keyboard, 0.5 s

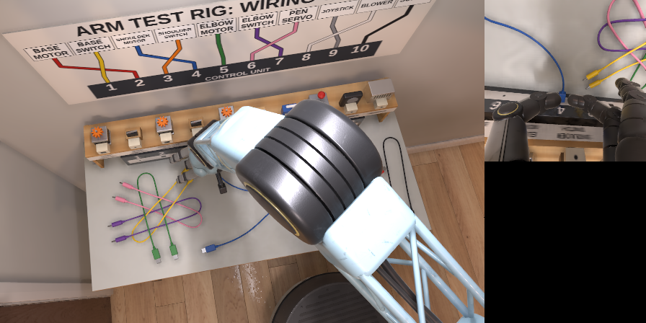R -83 1080 336, -8 98 17, -96 -3 -27, 10, tips 0 -19 159, 30 98 174, 0 14 161, -30 103 173. Base. Camera 1157, 0 96 30, 100 0 0

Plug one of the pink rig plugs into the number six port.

> a43 r63 s38 e10 j3 z21 thumb 0 -6 -1 index 0 16 -12 middle 0 8 0 ring 0 15 -11
